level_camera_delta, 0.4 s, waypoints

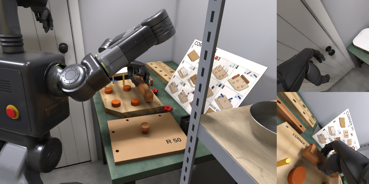R 13 410 873, 27 92 -28, 94 -20 27, 25, tips 15 26 124, 24 65 125, 6 67 125, -10 43 57, -20 38 53. L -463 188 1046, 0 100 0, 13 0 -99, 49, tips 15 -15 124, 23 -78 125, 6 -79 125, -10 -40 66, -22 -39 60. Base. Camera 492, 0 47 88, 100 -1 0

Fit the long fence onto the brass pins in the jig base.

R500510500500500500485t502527491i498486495m499487494r500499499l501500500 L500500500500500500499i500501500r500500500l501500500 B500500500
